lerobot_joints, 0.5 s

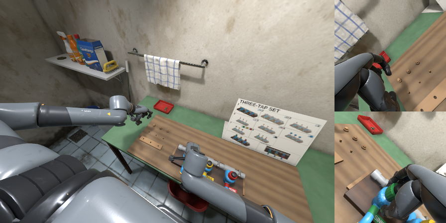R joints 36 28 -79 117 3 -85 81, 410 70 108, 0 1 -100, 98 22 0, 36, tips 16 19 123, 26 73 125, 6 71 124, -14 42 56. L joints -40 96 8 128 48 -28 45, 455 387 182, 1 1 -100, -99 16 -1, 22, tips 17 -19 107, 26 -73 109, 6 -44 74, -13 -40 66. Torso joints 745. Base. Camera 121 39 704, 63 35 -69, 48 -88 0
{"right_j1.pos": 35.7, "right_j2.pos": 27.6, "right_j3.pos": -79.4, "right_j4.pos": 116.8, "right_j5.pos": 2.5, "right_j6.pos": -84.9, "right_j7.pos": 80.7, "right_grip.pos": 38, "right_thumb_x.pos": 16.5, "right_thumb_y.pos": 19.3, "right_thumb_z.pos": 123.5, "right_index_x.pos": 25.9, "right_index_y.pos": 73.2, "right_index_z.pos": 124.6, "right_middle_x.pos": 5.6, "right_middle_y.pos": 70.9, "right_middle_z.pos": 124.3, "right_ring_x.pos": -13.5, "right_ring_y.pos": 42.5, "right_ring_z.pos": 56.3, "left_j1.pos": -40.5, "left_j2.pos": 96.5, "left_j3.pos": 8.1, "left_j4.pos": 127.7, "left_j5.pos": 47.5, "left_j6.pos": -28.4, "left_j7.pos": 45.1, "left_grip.pos": 23, "left_thumb_x.pos": 17.3, "left_thumb_y.pos": -19.3, "left_thumb_z.pos": 107.4, "left_index_x.pos": 26.3, "left_index_y.pos": -72.7, "left_index_z.pos": 108.8, "left_middle_x.pos": 5.6, "left_middle_y.pos": -43.8, "left_middle_z.pos": 74.4, "left_ring_x.pos": -13.1, "left_ring_y.pos": -40.3, "left_ring_z.pos": 66.2, "t1.pos": 745.1, "forward.pos": 0.0, "left.pos": 0.0, "turn_left.pos": 0.0}

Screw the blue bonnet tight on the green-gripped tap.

{"right_j1.pos": 31.0, "right_j2.pos": 12.5, "right_j3.pos": -76.3, "right_j4.pos": 105.8, "right_j5.pos": -4.1, "right_j6.pos": -107.9, "right_j7.pos": 101.8, "right_grip.pos": 22, "right_thumb_x.pos": 18.9, "right_thumb_y.pos": 30.4, "right_thumb_z.pos": 121.9, "right_index_x.pos": 25.9, "right_index_y.pos": 68.3, "right_index_z.pos": 123.9, "right_middle_x.pos": 5.6, "right_middle_y.pos": 68.3, "right_middle_z.pos": 123.6, "right_ring_x.pos": -13.4, "right_ring_y.pos": 42.1, "right_ring_z.pos": 56.9, "left_j1.pos": -40.3, "left_j2.pos": 96.7, "left_j3.pos": 7.8, "left_j4.pos": 127.6, "left_j5.pos": 47.5, "left_j6.pos": -28.2, "left_j7.pos": 45.2, "left_grip.pos": 23, "left_thumb_x.pos": 17.4, "left_thumb_y.pos": -19.2, "left_thumb_z.pos": 107.4, "left_index_x.pos": 26.8, "left_index_y.pos": -72.7, "left_index_z.pos": 108.8, "left_middle_x.pos": 5.6, "left_middle_y.pos": -43.8, "left_middle_z.pos": 74.0, "left_ring_x.pos": -13.2, "left_ring_y.pos": -40.2, "left_ring_z.pos": 66.3, "t1.pos": 745.1, "forward.pos": 0.0, "left.pos": 0.0, "turn_left.pos": 0.0}
